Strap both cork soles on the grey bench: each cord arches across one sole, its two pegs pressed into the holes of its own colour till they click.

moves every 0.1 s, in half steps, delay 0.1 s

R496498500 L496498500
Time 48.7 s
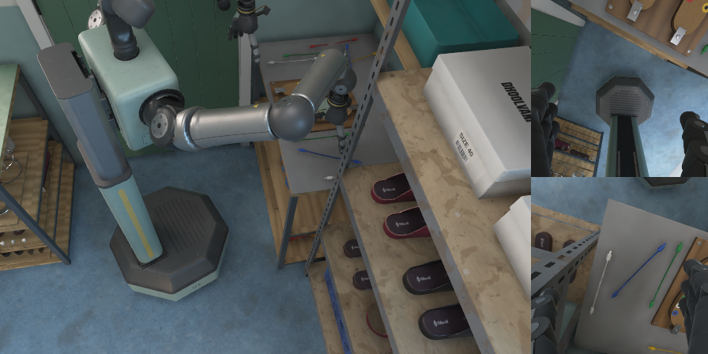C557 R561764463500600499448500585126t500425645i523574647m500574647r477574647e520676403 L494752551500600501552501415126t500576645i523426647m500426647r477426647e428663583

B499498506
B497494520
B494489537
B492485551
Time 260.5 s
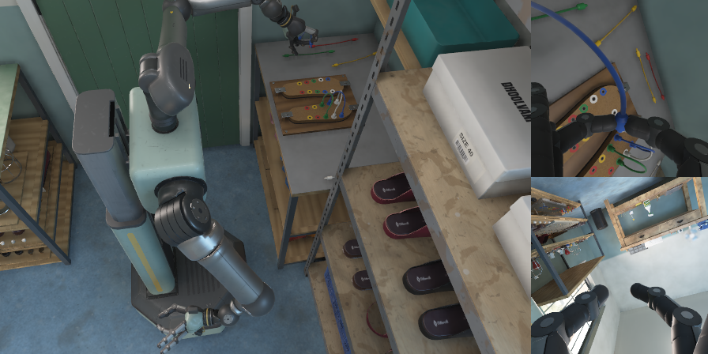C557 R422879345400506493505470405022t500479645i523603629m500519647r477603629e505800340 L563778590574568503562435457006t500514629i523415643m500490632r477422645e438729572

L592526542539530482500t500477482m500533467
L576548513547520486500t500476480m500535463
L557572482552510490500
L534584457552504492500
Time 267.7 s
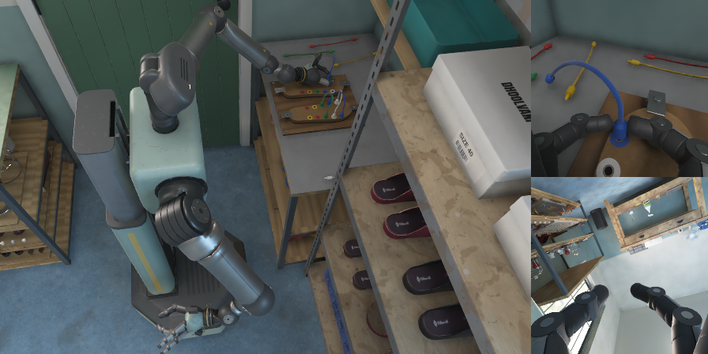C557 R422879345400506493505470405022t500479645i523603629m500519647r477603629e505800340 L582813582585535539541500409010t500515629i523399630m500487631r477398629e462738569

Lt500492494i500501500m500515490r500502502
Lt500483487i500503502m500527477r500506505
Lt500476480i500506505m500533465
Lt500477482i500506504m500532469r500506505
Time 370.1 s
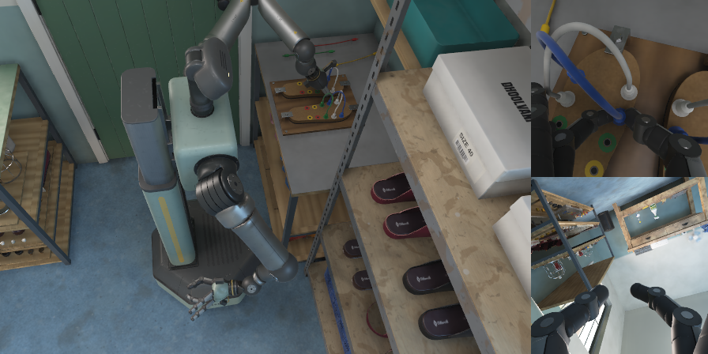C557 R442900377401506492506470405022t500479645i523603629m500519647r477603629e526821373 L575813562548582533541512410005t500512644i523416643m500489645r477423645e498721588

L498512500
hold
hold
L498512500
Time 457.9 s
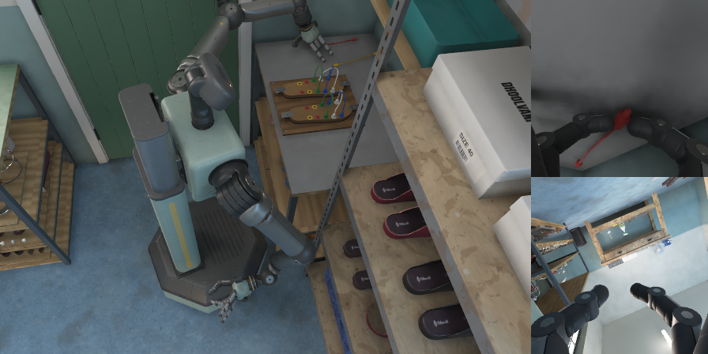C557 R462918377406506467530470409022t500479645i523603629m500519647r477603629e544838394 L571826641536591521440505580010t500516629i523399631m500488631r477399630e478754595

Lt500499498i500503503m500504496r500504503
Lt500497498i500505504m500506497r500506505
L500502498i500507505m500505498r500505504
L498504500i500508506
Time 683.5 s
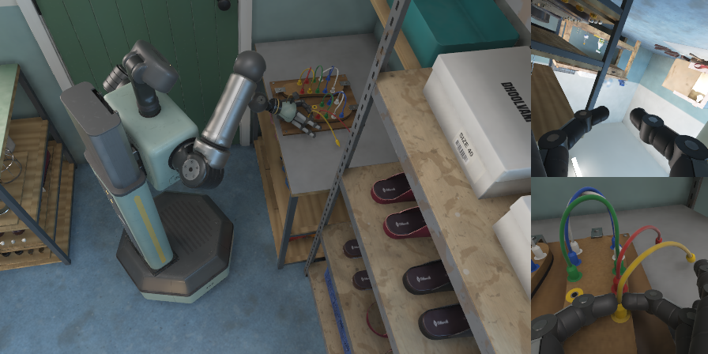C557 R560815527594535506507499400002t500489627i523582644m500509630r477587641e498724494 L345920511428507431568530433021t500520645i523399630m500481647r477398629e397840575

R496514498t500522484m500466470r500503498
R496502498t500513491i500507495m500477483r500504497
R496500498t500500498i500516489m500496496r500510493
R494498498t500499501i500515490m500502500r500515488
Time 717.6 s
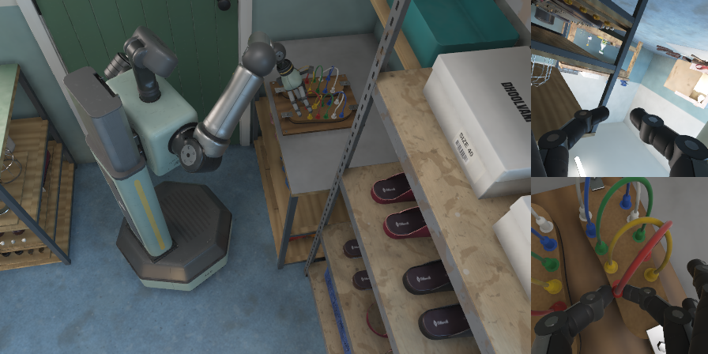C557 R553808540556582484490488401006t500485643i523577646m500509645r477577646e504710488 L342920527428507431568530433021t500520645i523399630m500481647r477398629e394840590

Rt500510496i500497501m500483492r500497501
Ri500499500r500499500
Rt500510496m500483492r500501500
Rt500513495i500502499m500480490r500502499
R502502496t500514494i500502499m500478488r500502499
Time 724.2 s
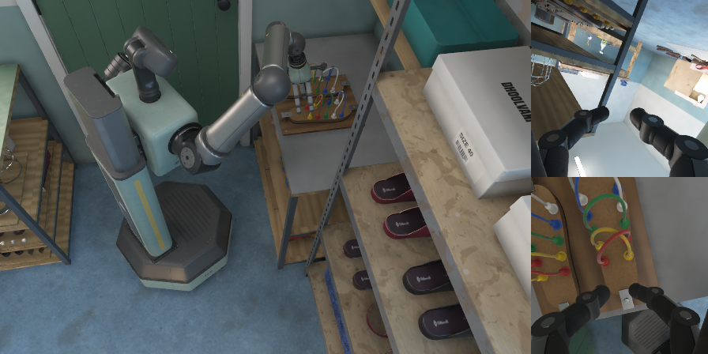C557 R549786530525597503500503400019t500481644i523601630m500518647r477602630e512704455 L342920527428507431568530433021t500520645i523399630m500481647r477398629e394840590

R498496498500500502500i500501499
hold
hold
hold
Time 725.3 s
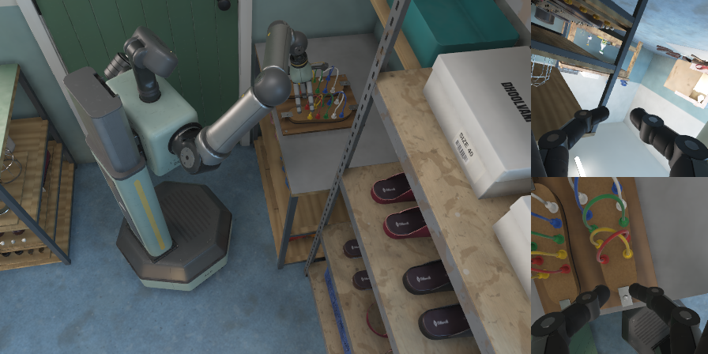C557 R548785530524597503500504400019t500481644i523602629m500518647r477602630e512703453 L342920527428507431568530433021t500520645i523399630m500481647r477398629e394840590

R450470490t500489500m500511500
R438462487t500488500m500512500
R432458487t500490500m500509500
R434460489e467478487
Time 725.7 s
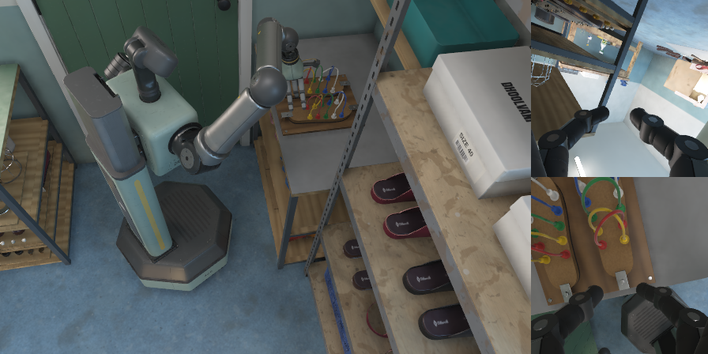C557 R537778528524597504500504400041t500470645i523602629m500529647r477602630e507699449 L342920527428507431568530433021t500520645i523399630m500481647r477398629e394840590

R444466490e468480489
R452472490
R466480493
R478486495
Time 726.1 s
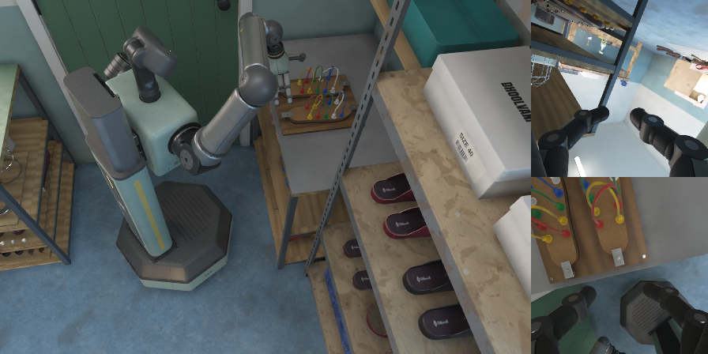C557 R526771526524597504500504400049t500466645i523602629m500533647r477602630e502696447 L342920527428507431568530433021t500520645i523399630m500481647r477398629e394840590

R490494496
hold
R498498498
hold
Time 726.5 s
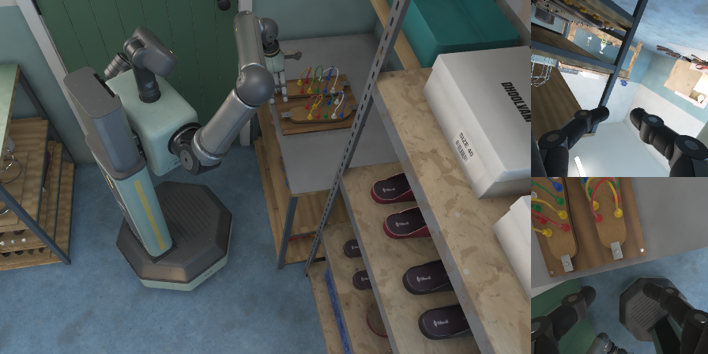C557 R524770526524597503500504400050t500465645i523602629m500533647r477602630e501696447 L342920527428507431568530433021t500520645i523399630m500481647r477398629e394840590

hold
hold
hold
hold
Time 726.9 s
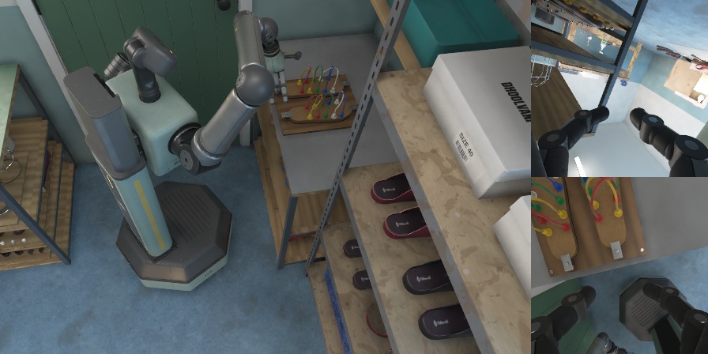C557 R524770526524597503500504400050t500465645i523602629m500533647r477602630e501696447 L342920527428507431568530433021t500520645i523399630m500481647r477398629e394840590

hold
hold
hold
hold
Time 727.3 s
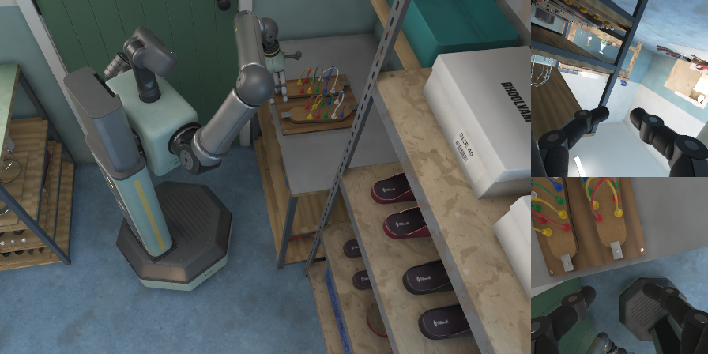C557 R524770526524597503500504400050t500465645i523602629m500533647r477602630e501696447 L342920527428507431568530433021t500520645i523399630m500481647r477398629e394840590

done
